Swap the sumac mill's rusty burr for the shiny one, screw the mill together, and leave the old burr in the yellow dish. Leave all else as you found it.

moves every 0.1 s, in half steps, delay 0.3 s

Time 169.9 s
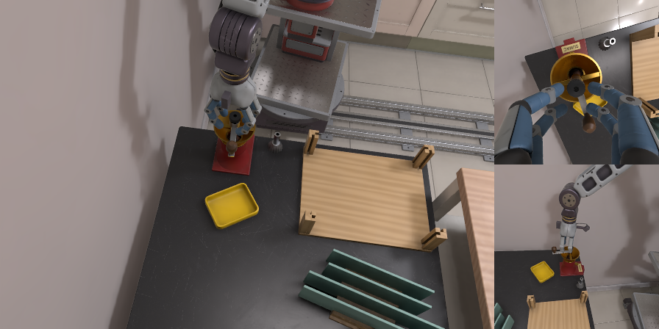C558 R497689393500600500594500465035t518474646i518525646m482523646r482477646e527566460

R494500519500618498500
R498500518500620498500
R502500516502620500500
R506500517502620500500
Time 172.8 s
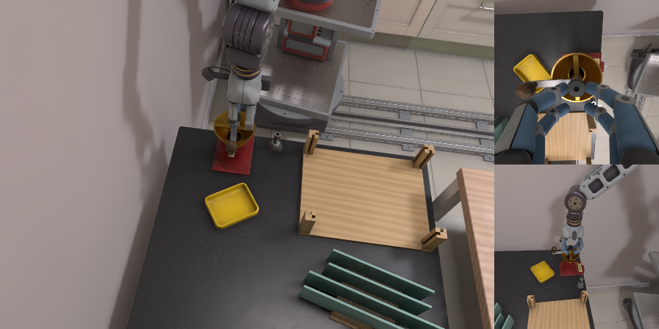C558 R503688397500600500510500599023t518481648i518520648m482519647r482481647e530563463

R487498512498380500500t500518493i500476490m500487495
R485498510500380500500m500490496r500510496
R483498506500380500500t500517493
R480498503498380500500
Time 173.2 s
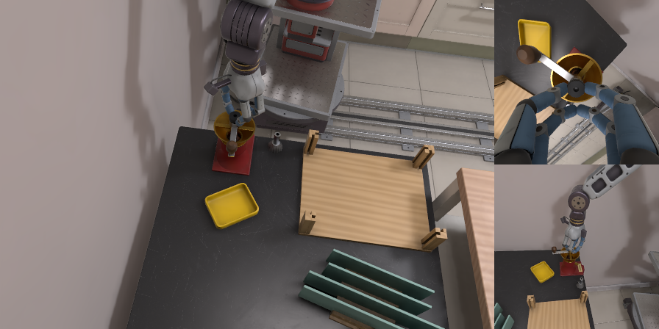C558 R502689401500600500437500577020t518482646i518518646m482506641r482494641e530561465

R482500498498380500500
R483500494498380500500
R485498490500378500500
R486498488500378500500
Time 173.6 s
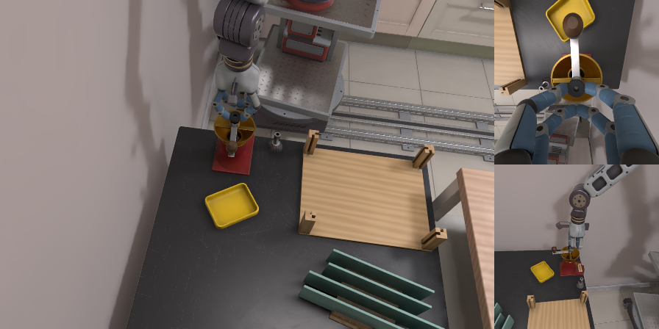C558 R498689402500600500400500499020t518482647i518518646m482505642r482494642e528561465

R490498483498380500500
R494498483498380500500
R498498482500380500500
R502498482500380500500
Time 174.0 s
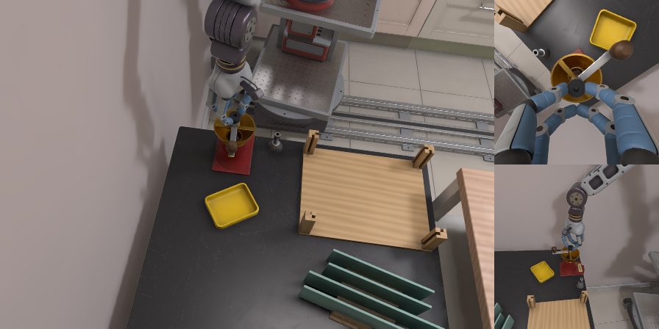C558 R495689400500600500438500421020t518482647i518518647m482505642r482494642e526563464

R506498481498380500500
R510498485498380500500
R514498486500380500500
R517500490500380500500
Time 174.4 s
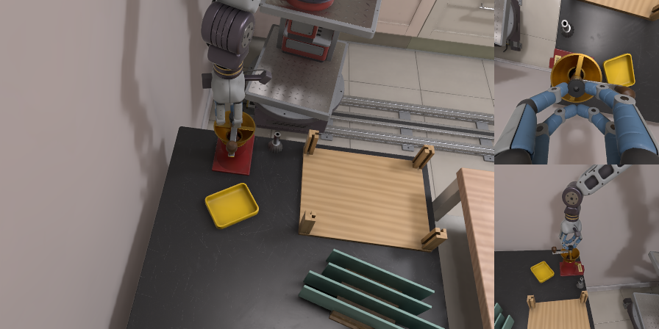C558 R494688397500600500523500403020t518482647i518518647m482505642r482494642e526565462

R517500494500380500500
R518498498500380500500
R518498502500380500500
R519500506500380500500
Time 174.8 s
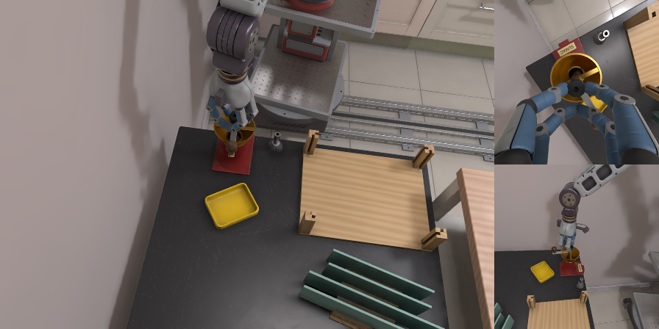C558 R497688393500600500590500457020t519482647i518518647m482505642r482494642e527566460

R517500510500380500500
R514498512500388500500
R507498509500430500500
R503500504500474500500
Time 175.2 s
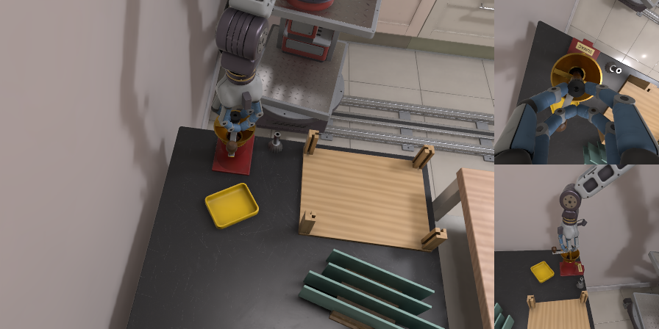C558 R500688393500600500590500543020t519482647i518518647m482505642r482494642e529565460

hold
hold
R500498500500502500500t500513495i501481493m500493497r500507497
R500498500500506500500t500504499i500493498m500498499r500503499
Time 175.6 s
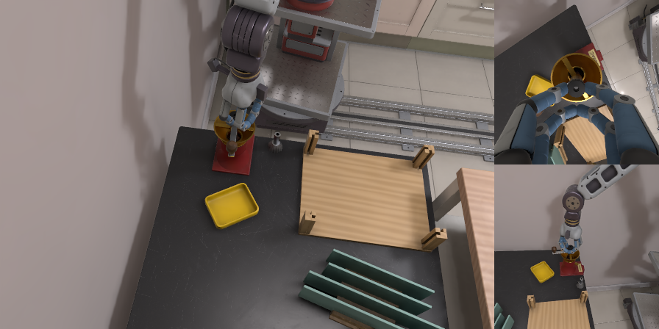C558 R502688395500600500555500583020t519482647i518518647m482505642r482494642e530564461

R500500500500510500500t500499500i500501500m500501500r500499500
R498500498500520500500
R493500493500558500500i500501500r500499500
R487500490500596500500t500500499i500501500m500501500r500499500
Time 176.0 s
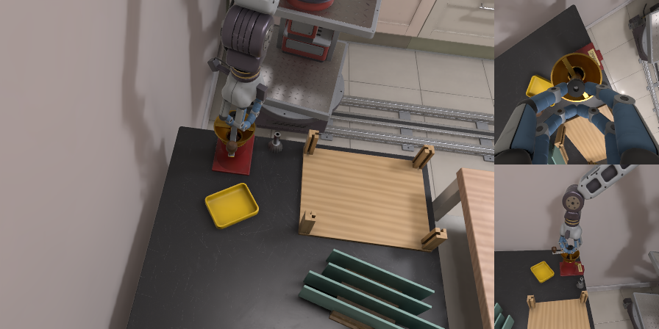C558 R502688395500600500557500582022t519481647i518518647m482506642r482494642e530564461

R483500492500616500500t500498500i500503500m500503500r500497500
R483500494500620500500t500493500i500507500m500511502r500490502
R484500498500620500500t500493500i500507499m500513503r500487503
R482500502500620500500t500497499i500504499m500513503r500488503
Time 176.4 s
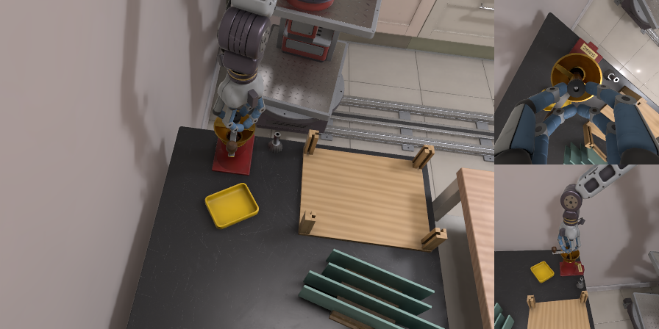C558 R500688394500600500590500543025t518479647i518521647m482508642r482492642e529565461

R483500506500620500500t500501500i500500499r500491503
R485500508500620498500i500498500m500505501
R488500514500620498500m500503501r500497501
R490500515502620500500r500498500
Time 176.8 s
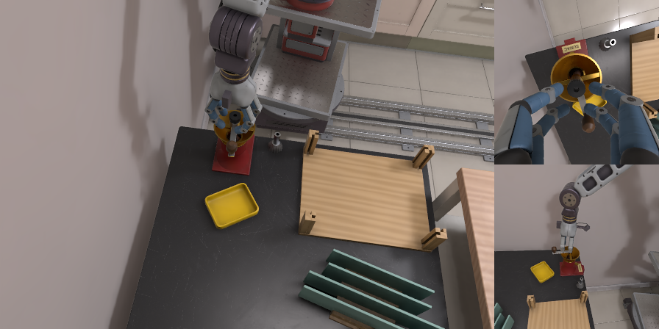C558 R497688394500600500590500457037t518473646i518527646m482520645r482480645e527565460

R494500517502620500500
R498500518500620500500
R503498520500620500500
R506500517500620500500m500501500
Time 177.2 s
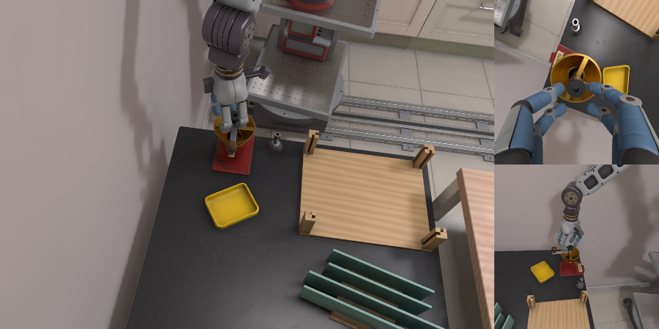C558 R494688396500600500523500403034t518475647i518525646m482524646r482476647e526565462

R510500515502620500500
R512500513502620500500
R515500510500620500500
R517500506500620500500
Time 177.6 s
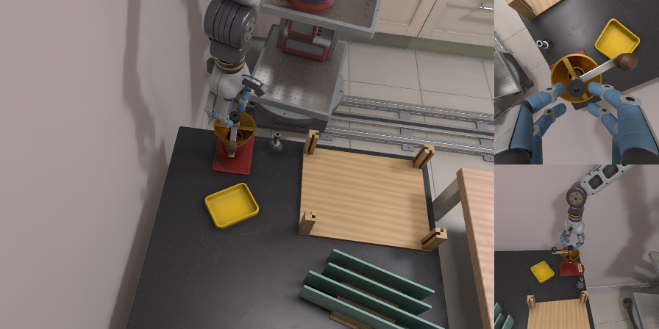C558 R495688400500600500438500421034t518475647i518525646m482524646r482475647e526563464

R518500502500620500500
R518500498500620500500
R517500494500620500500
R517500490502620500500
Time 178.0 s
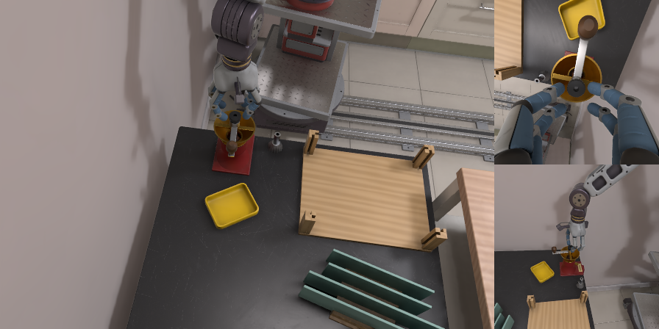C558 R498688402500600500400500499034t518475647i518525646m482525646r482475647e528561465

R514500486502620500500
R510500485500620500500
R506500483500620500500
R502500484500612500500
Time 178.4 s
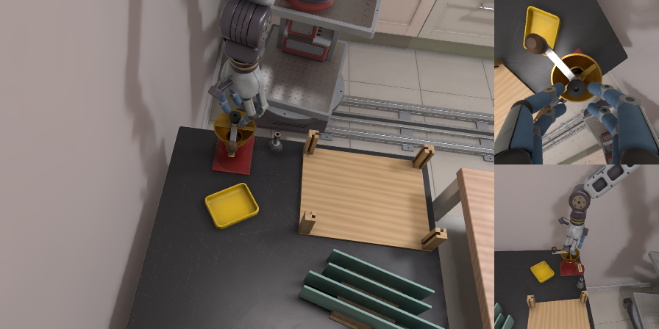C558 R502688400500600500436500577034t518475647i518525646m482525646r482475647e530561465

R500500488500570500500
R499500496500526500500
hold
hold
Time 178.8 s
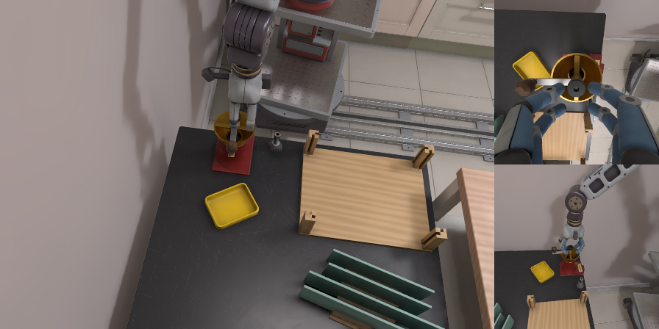C558 R503688397500600500514500599034t518475647i518525646m482525646r482475647e530563463

R500500502500498500500t500502500i500499500m500499500r500502500
R500500502500496500500t500506500i500495500m500495500r500505500
R500500502500490500500i500492500m500492500r500508500
R500500502500480500500t500506500i500496500m500496500r500505500
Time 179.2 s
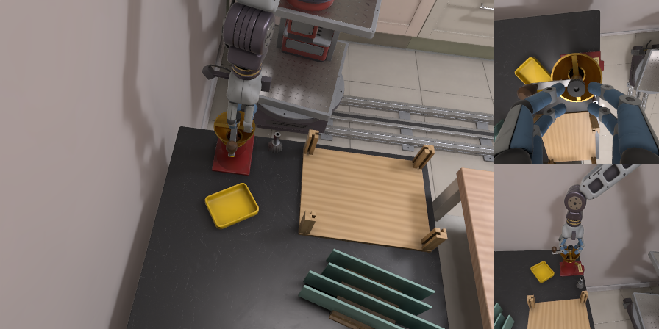C558 R503688397500600500518500598034t518475647i518525646m482525646r482475647e530563462

R499500510500442500500t500501500i500496500m500496500r500505500
R498500516500404500500t500501499i500499500r500501500
R494500517498384500500t500507497i500490497m500492497r500508497
R490500515498380500500t500515495i500483494m500484494r500516494
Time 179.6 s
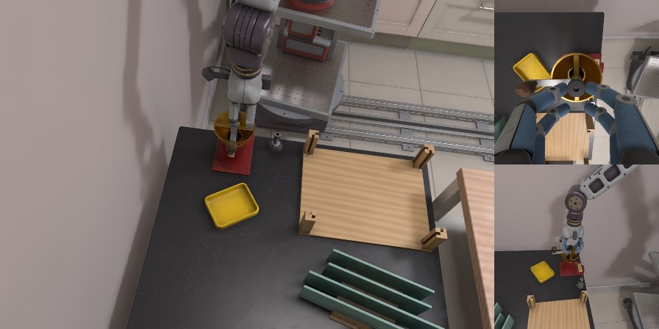C558 R503688397500600500505500600024t518481647i518520647m482519646r482481647e530563463

R488500514500380500500t500518493i500476490m500479491r500521490
R485498510500380500500i500478490m500485493r500516493
R483498506500380500500t500518493i500476490m500490495
R482500502500380500500t500517493m500490496
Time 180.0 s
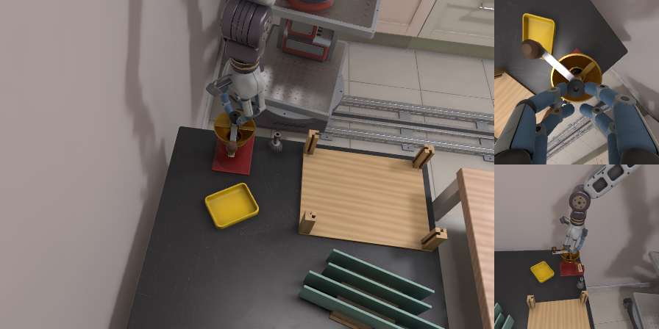C558 R502688401500600499428500570021t519481647i518518646m482509643r482492643e530561465

R482500498500380500500
R481498494500380500500
R485498490498378500500
R486498488498378500500
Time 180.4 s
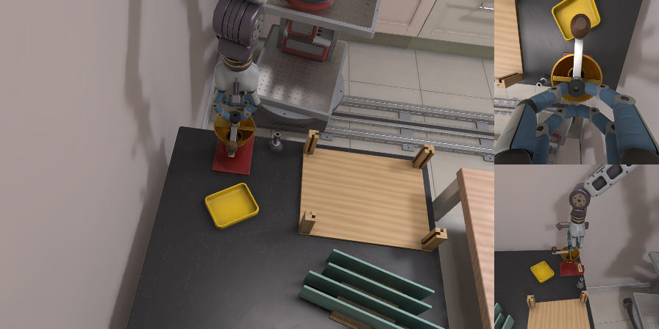C558 R499688402500600500400500499020t519482646i518518646m482506642r482495642e528561465

R490498485500380500500
R494500483500380500500
R498500482498380500500
R502498482498380500500
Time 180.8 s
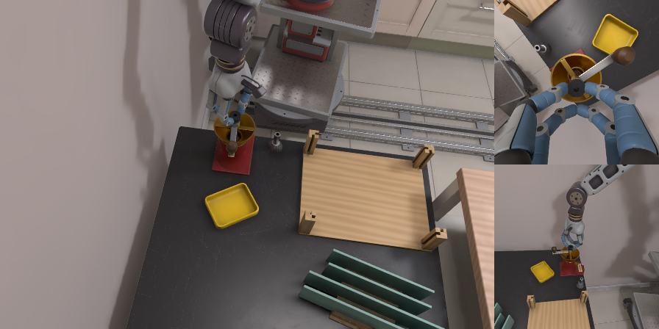C558 R495688400500600500448500415020t519482646i518518646m482506642r482494642e526563464

R506498483500380500500
R510498483500380500500
R512500486500380500500
R515500490500380500500
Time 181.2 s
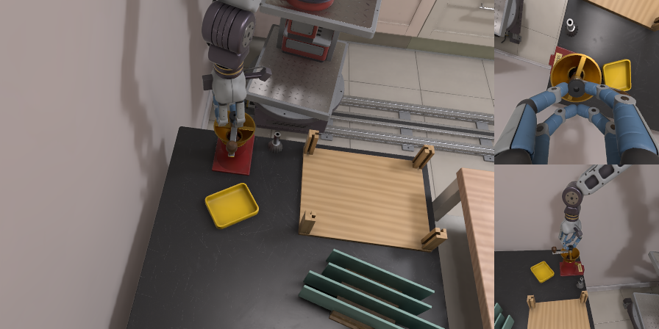C558 R494688396500600500533500406020t519482646i518518646m482506642r482494642e526564462

R517498494498380500500
R520498497498380500500
R518500502500380500500
R519500506500380500500
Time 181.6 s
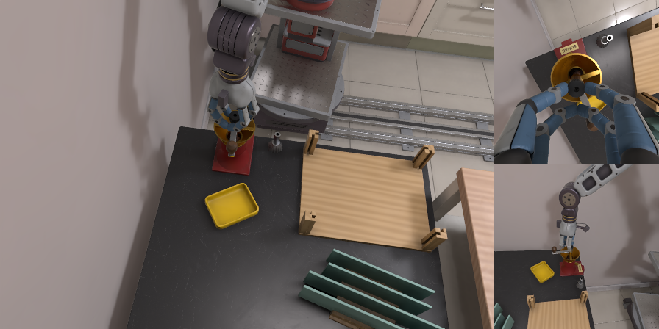C558 R497688393500600500594500467020t519482646i518518646m482506642r482494642e527565460

R517498510500380500500
R514498512500388500500
R507500509500428500500
R503500504
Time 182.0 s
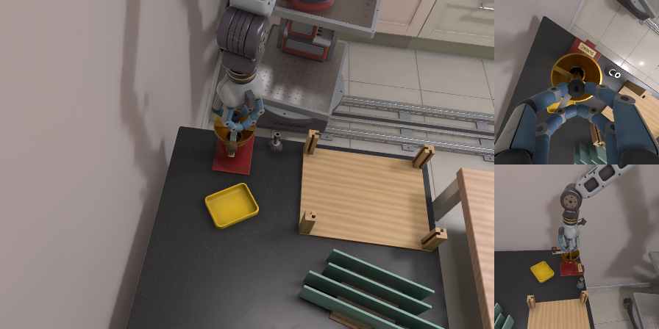C558 R501688394500600500585500553020t519482646i518518646m482506642r482494642e529565461

hold
hold
R500500500500502500500t500509497i501488496m500495498r500505498
R500500498500504500500t500499500i500499500m500499500r500501500
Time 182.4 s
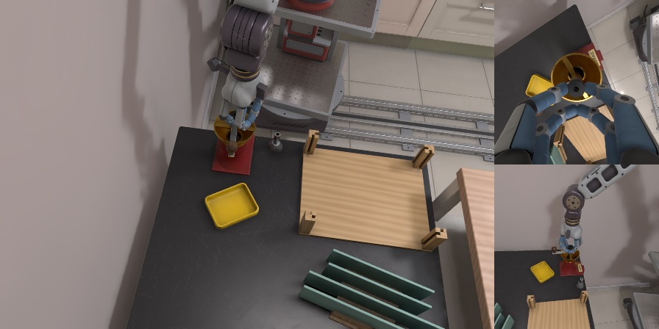C558 R502688395500600500555500583020t519482646i518518646m482506642r482494642e530563462

R500500498500508500500i500501500m500501500r500499500
R498500498500520500500t500499500
R493500493500558500500i500500499m500501500r500499500
R487500490500598500500t500499500i500501500m500501500
R485500492500616500500t500495499i500505499m500505500r500495500
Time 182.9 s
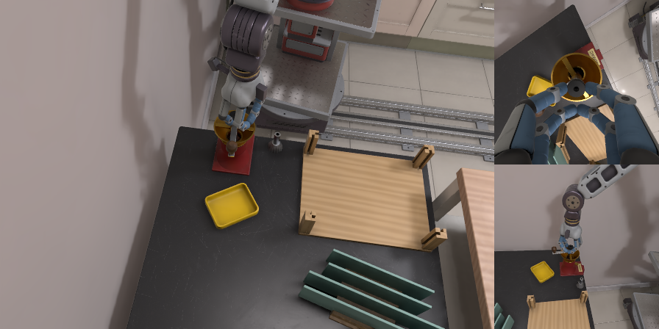C558 R502688395500600500559500581024t519480647i518520647m482507643r482493643e530564462

R483498494500620500500t500493499i500507500m500513502r500487502
R482500498502620500500i500506500m500514503r500486503
R482500502502620500500t500499500i500502500m500512503r500488503
R483500506500620500500i500499500m500507502r500493502
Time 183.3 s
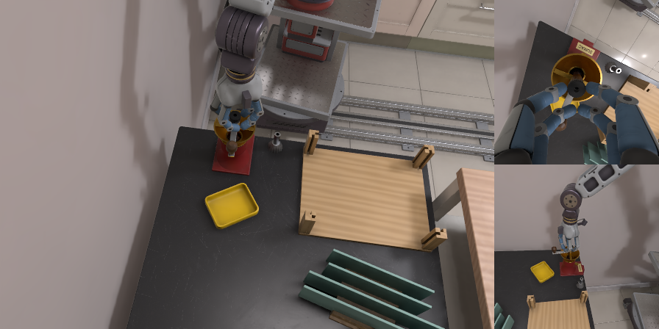C558 R499688393500600500597500522030t519477646i518523646m482510643r482491643e529565461

R485500508500620500500m500504501r500496501
R487500512500620500500
R490500515500620500500
R494500519500620500500
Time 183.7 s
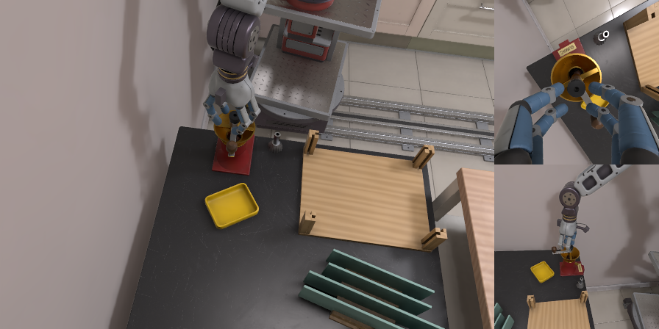C558 R496688394500600500578500438036t519474646i518526646m482523646r482477646e527565461

R498500518500620500500
R502500518500620500500
R506500517500620500500
R510500517502620500500
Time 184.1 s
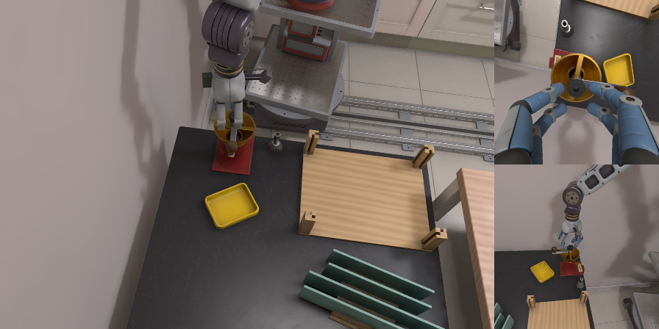C558 R494688398500600500501500400035t519475646i518525646m482524646r482476646e526564462

R512500513500620500500
R515500510500620500500
R517498506500620500500
R518500502500620498500
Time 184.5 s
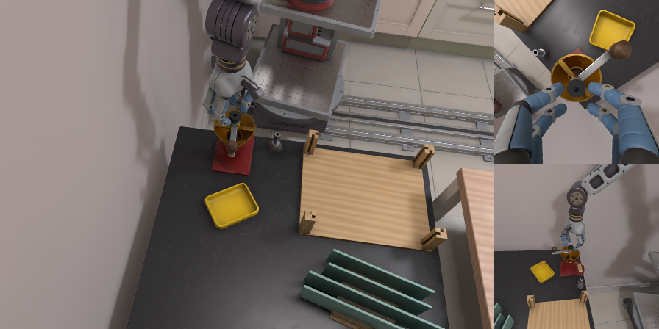C558 R496688401500600500422500437035t519475646i518525646m482524646r482476646e527562465

R520502497500620498500
R517500494502620500500
R515500490502620500500
R512500486500620500500
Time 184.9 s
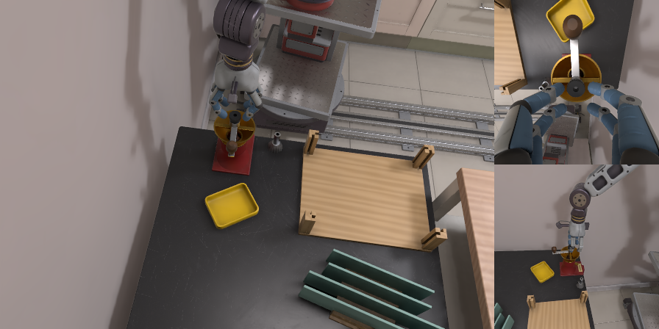C558 R499688402500600500402500521035t519475646i518525646m482524646r482476646e528561466

R510500485500620500500
R506500483500620500500
R504500483500612500500
R500500488500570500500
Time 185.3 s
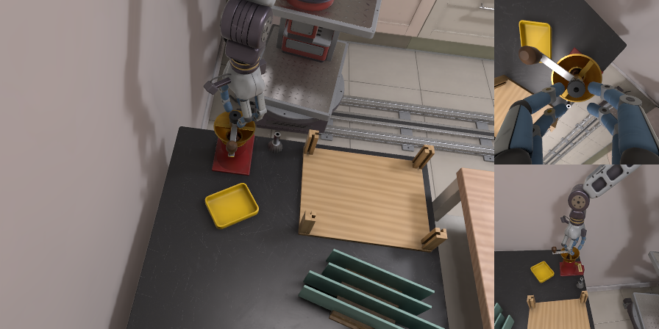C558 R502688399500600500455500589035t519475646i518525646m482524646r482476646e530561465

R499500496500526500500
hold
hold
R500500500500498500500t500501500i500499500m500499500r500501500
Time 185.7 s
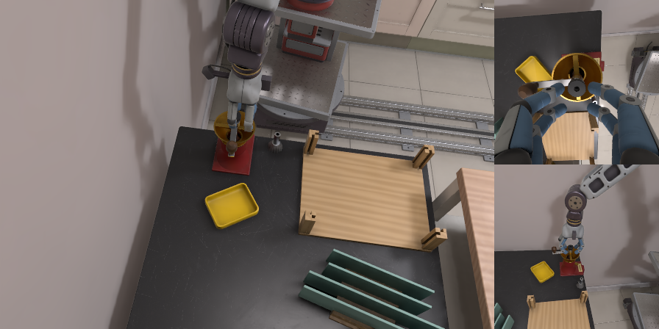C558 R503688397500600500518500598035t519475646i518525646m482524646r482476646e530563463

R500500500500496500500t500504500i500495500m500496500r500504500
R500500502500490500500t500507500i500492500m500492500
R501500504500480500500t500509500i500496500m500496500r500504500
R499500510500442500500t500504500i500496500m500496500r500504500
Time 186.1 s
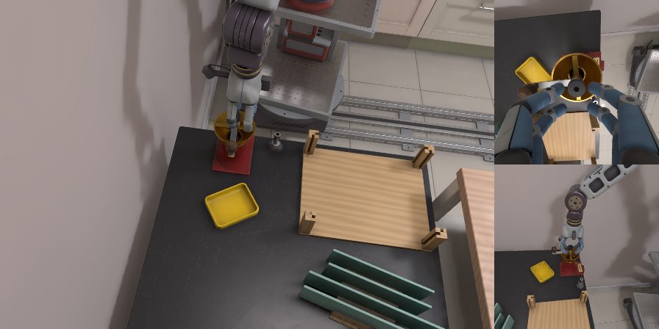C558 R503688397500600500518500598034t519475646i518525646m482524646r482476646e530563463

R498500514500402500500t500498500i500501500m500496500r500504500
R494500517500384500500r500504500
R490500515500382500500t500504499i500496499m500497499r500503499
R488500514500380500500t500511497i500486495m500490496r500510496
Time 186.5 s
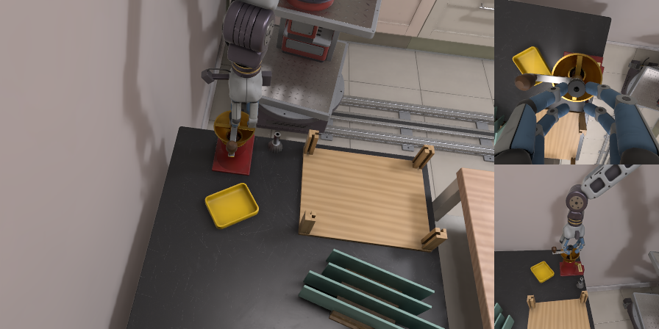C558 R503688398500600500486500599024t519481647i518520647m482518646r482481646e530562463

R485500510500380500500t500517494i500478491m500483492r500518492
R483500508500380500500t499518493i500476490m500482492r500518492
R480500505500380500500
R482500498498380500500
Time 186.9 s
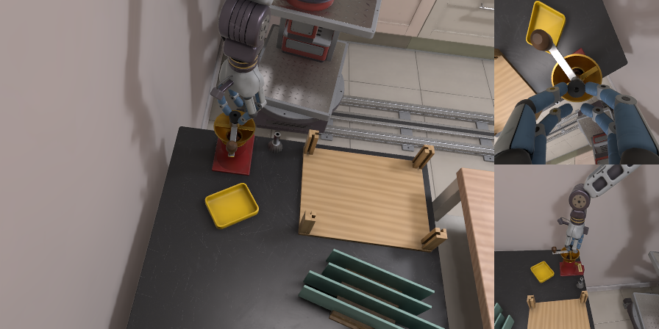C558 R501688401500600500415500552022t519481646i518519646m482511644r482488644e529561465

R483500494498380500500t500518493
R483498492500380500500
R484498488500380502500
R488500485498378500500
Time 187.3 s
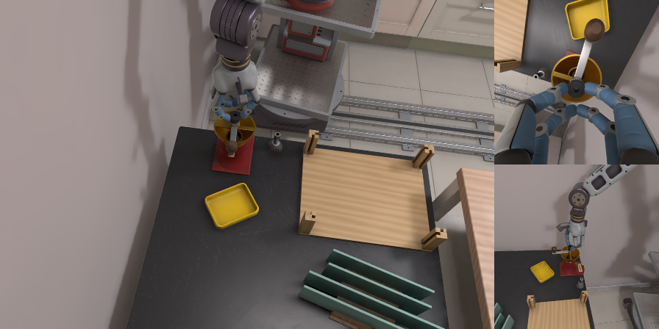C558 R497688402500600500406500466021t519481646i518518646m482505642r482494642e528562465

R492498483498378500500
R495498480500380500500
R499500480500380502500
R506498481498380500500
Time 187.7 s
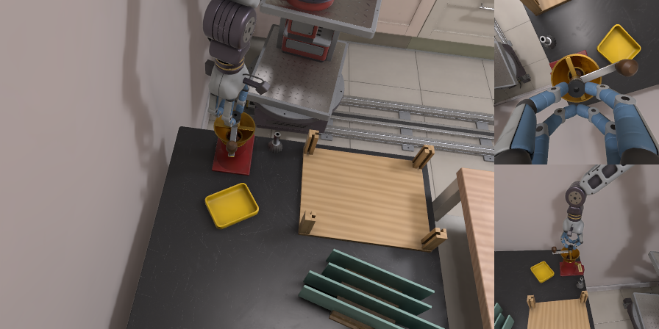C558 R494688399501600500468500405021t519482646i518518646m482505642r482494642e526563464

R508498483498380500500
R512500484498380500500
R515500488500380500500
R517498492500380500500
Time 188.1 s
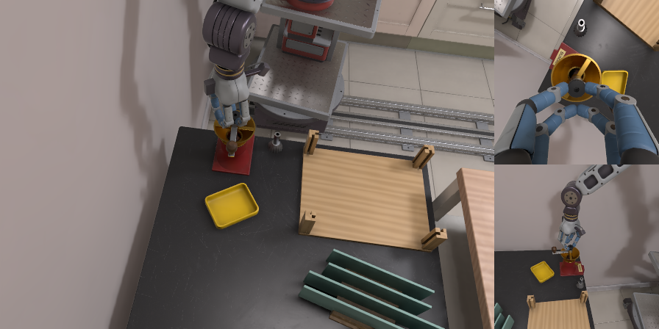C558 R495688395500600500553500415021t519482646i518519646m482505642r482494642e526565462

R520500495498380500500
R518500500498380500500
R519498504500380500500
R517500508500380500500
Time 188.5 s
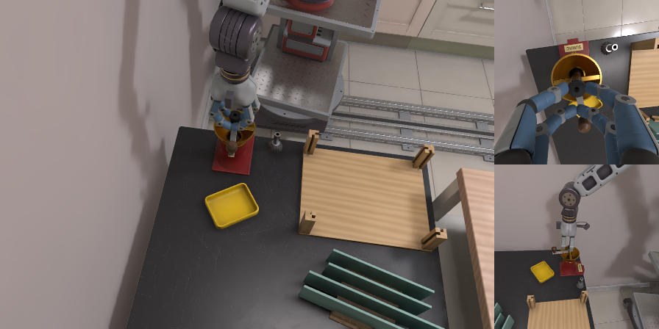C558 R498688393500600500599500489021t519482646i518519646m482505642r482494642e527565460

R513500510500388500500
R509500509500428500500
R504500503
hold
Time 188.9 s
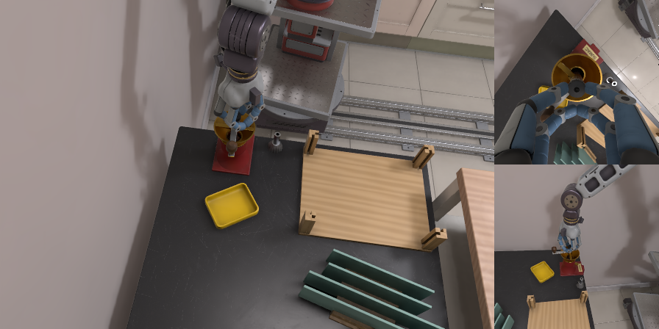C558 R501688394500600500572500570021t519482646i518519646m482505642r482494642e529564461

hold
Rt499509497i500488496m500495498r500505498
R500500500500506500500t499500500i500499500m500499500r500501500
R500500498500510500500t500499500i500501500m500501500r500499500
R500500498500520500500
